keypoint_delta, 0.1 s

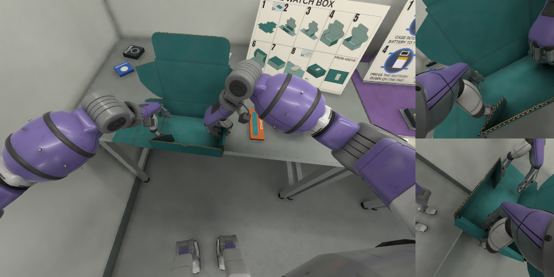R 51 491 303, 35 94 -3, -93 35 13, 11, tips 16 35 123, 23 60 124, 4 62 125, -12 59 120. L -152 480 314, 16 98 -8, -14 -5 -99, 67, tips 19 -25 123, 21 -106 124, 4 -108 125, -13 -107 121. Base. Head -6 60. Camera 1388, 0 87 50, 100 0 0

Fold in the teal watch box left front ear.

R498501500495502501514496498t503530486i497481492m500497499r500499499 L509500492498499494500500507t500504502i500500500m500501500r500500500 B500500500
